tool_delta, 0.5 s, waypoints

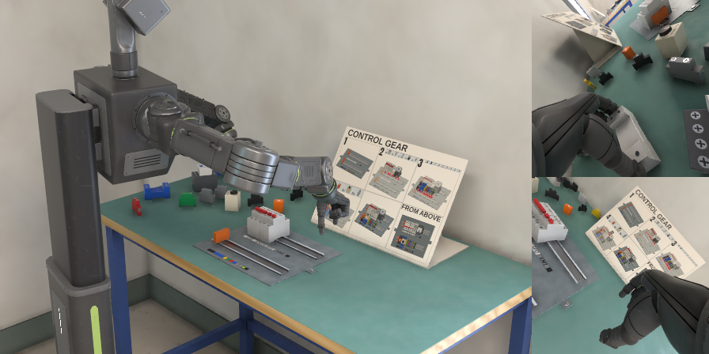R 151 822 1834, 0 100 0, 54 0 84, 37, tips 13 5 104, 13 73 105, 5 36 62, -8 34 55, -17 33 50. L -91 938 2506, 0 100 0, -84 0 55, 81, tips 12 8 103, 18 -89 104, 3 -89 105, -11 -86 102, -23 -84 88. Base. Camera 973, 0 35 94, 100 1 0

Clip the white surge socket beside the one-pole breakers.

R500500500500500500501t500500500i500500500m500500500r500500500l499500499 L512485464500500494488t500478502i499516504m500507501r500502500l500500500 B500500500
